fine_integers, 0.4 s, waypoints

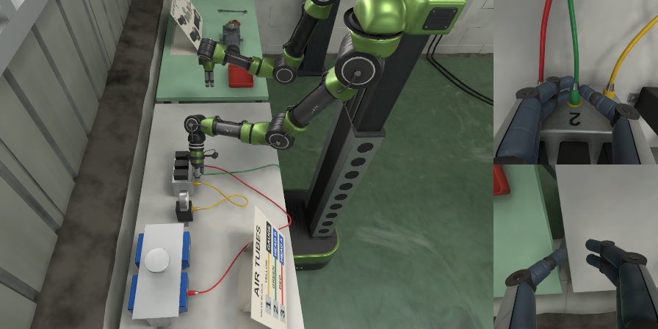R 504 -380 1023, 0 0 -100, 0 100 0, 28, tips 0 -23 146, 12 22 146, -12 22 147. L 554 102 921, 1 0 -100, 5 100 0, 7, tips 0 13 144, 12 -10 146, -12 -13 146. Base. Camera 447 934 2057, -7 -61 -79, -100 6 4
50386,-38010,102307,-62,31402,23,2752,0,-2275,14564,1152,2191,14649,-1151,2182,14651,55365,10240,92074,809,31327,23,686,0,1251,14352,1151,-1021,14586,-1152,-1268,14587,0,0,0

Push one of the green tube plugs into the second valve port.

50351,-38070,102304,-207,31288,-35,2705,0,-2251,14578,1151,2336,14658,-1152,2210,14633,55270,10241,92037,681,31271,58,0,0,-1050,13145,1151,871,13622,-1151,668,13703,-36,-1,3
